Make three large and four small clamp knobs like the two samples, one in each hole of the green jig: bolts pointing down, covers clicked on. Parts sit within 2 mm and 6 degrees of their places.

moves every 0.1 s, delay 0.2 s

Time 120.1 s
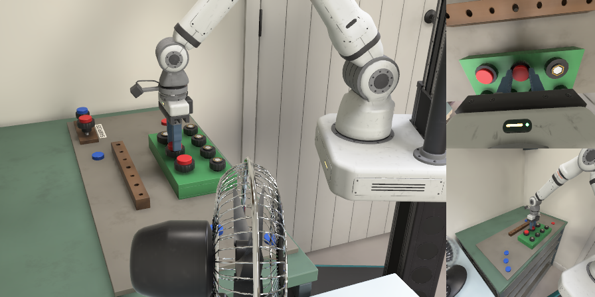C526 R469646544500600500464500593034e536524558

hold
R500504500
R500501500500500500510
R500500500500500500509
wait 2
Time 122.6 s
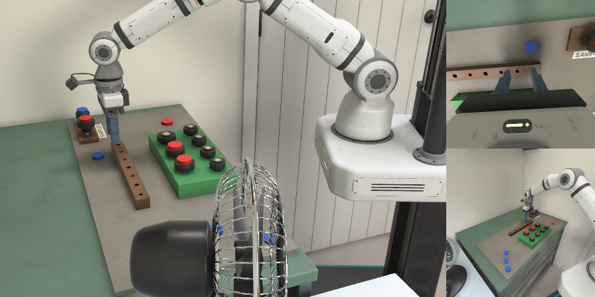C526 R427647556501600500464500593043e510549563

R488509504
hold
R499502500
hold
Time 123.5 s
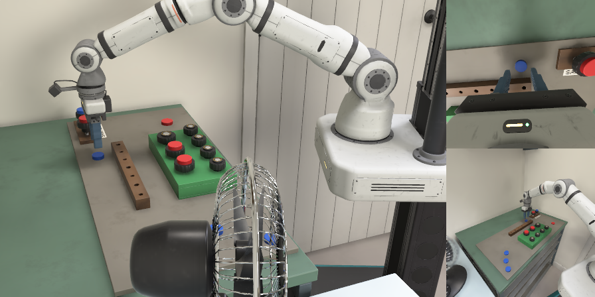C526 R417652559500600500464500593043e504560564

R500520500
R501516500
R500511500500500500475
R500506500
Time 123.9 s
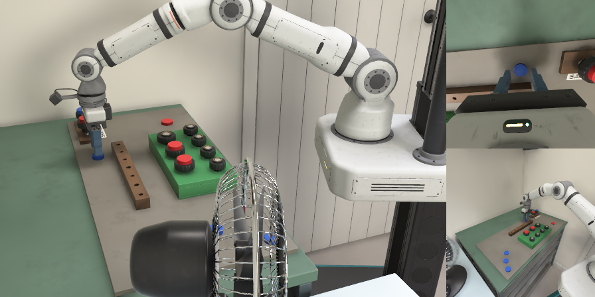C526 R416658559500600500464500593043e502563564

R500503500
hold
hold
hold
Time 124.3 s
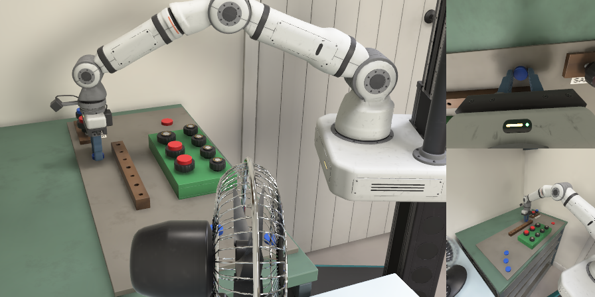C526 R416661559500600500464500593031e501565564

hold
R501493500
R502486500
R506478502
R513475504
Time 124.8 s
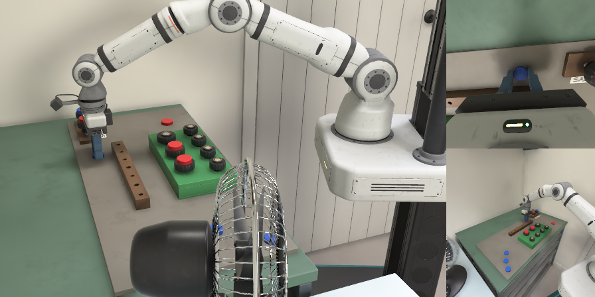C526 R416660559500600500464500593030e501565564

R526473507
R538474510
R545478512
R548482513
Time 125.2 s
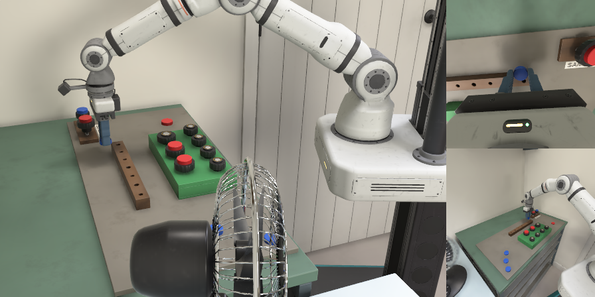C526 R424650561500600500464500593030e507554565

R549486513
R549488513
R550491513
R550494513
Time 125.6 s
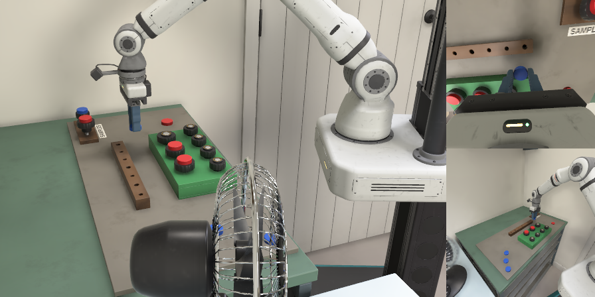C526 R444643566499600500464500593030e521536568

R549496513
R547498513
R540501511
R533504509
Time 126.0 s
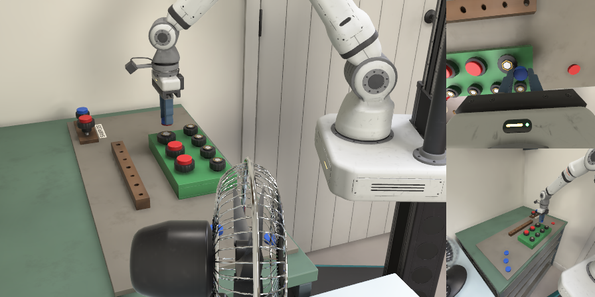C526 R462641571500600500464500593030e535524570

R522506506
R513507503
R505505501
hold
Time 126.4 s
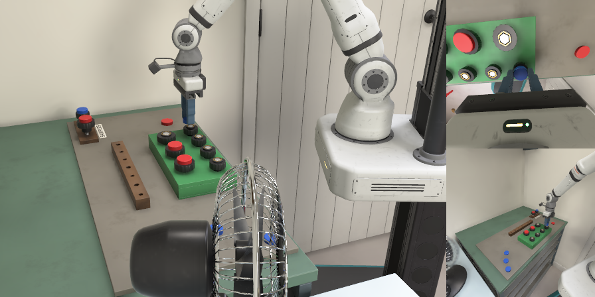C526 R477642575500600500464500593030e543519572

R500500501
hold
hold
hold
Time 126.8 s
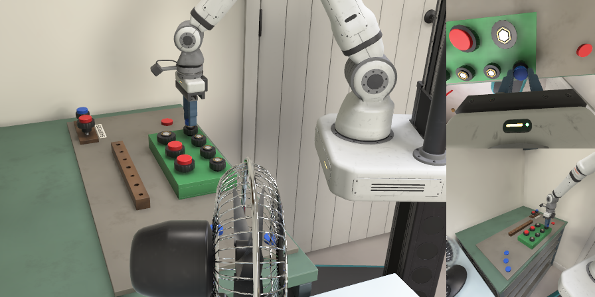C526 R478643575500600500464500593030e543519572

R500502499
R500504499
R500505499
R500505500
R500506500
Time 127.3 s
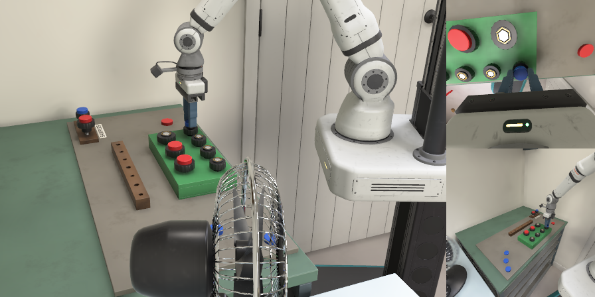C526 R478644575500600500464500593030e543519572

R500506500
R500508500
R500510500
hold
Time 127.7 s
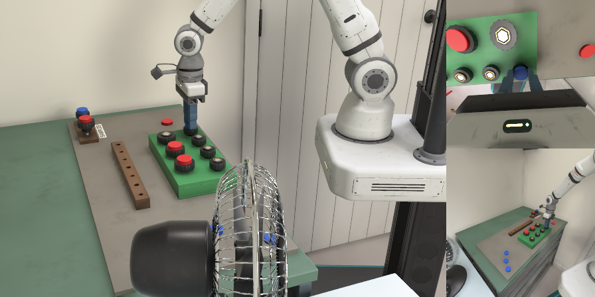C526 R478646575500600500464500593030e542520572

hold
hold
R500504500
R500501500500500500510
R500500500500500500509
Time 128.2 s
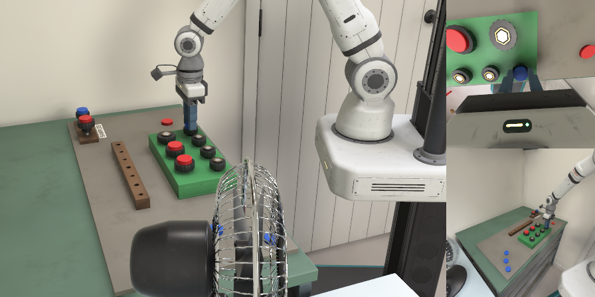C526 R477646575500600500464500593030e541520572

hold
hold
hold
hold
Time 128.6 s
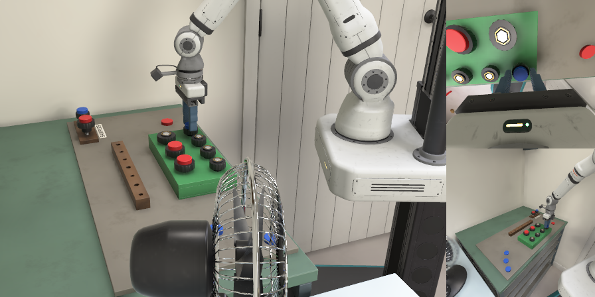C526 R477646575500600500464500593039e541520572

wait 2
R500494500
R500488501500500500508
R496485509
R490487520
R483493533
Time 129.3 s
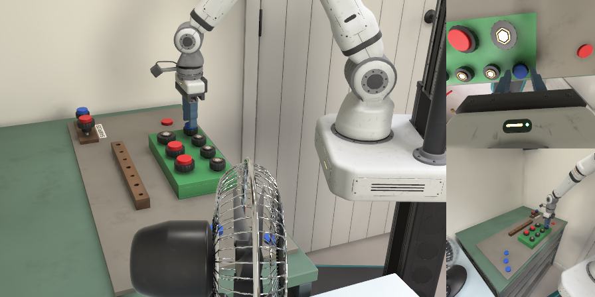C526 R477643575500600500464500593045e543519572

R479499542
R477505547
R476508548
R477511547
